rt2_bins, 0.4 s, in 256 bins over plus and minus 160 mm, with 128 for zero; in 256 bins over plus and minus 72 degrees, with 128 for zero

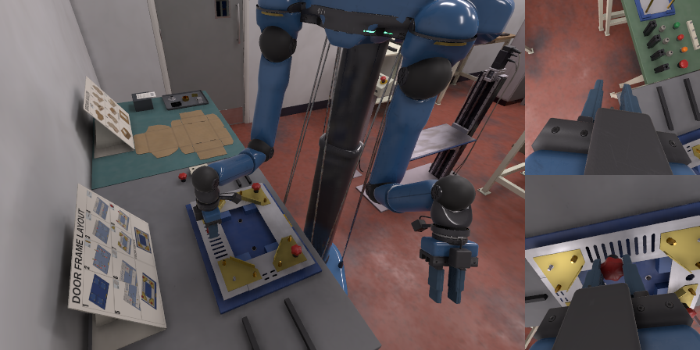R 476 -182 121, 0 -1 -100, -51 -86 1, 33. L 395 446 285, 48 33 -81, 57 -82 0, 30. Base. Camera 874 281 861, -64 -43 -64, -58 81 3

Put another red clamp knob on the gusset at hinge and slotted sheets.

0 163 209 126 128 128 128 193 128 128 128 128 128 128 172 128 128 128
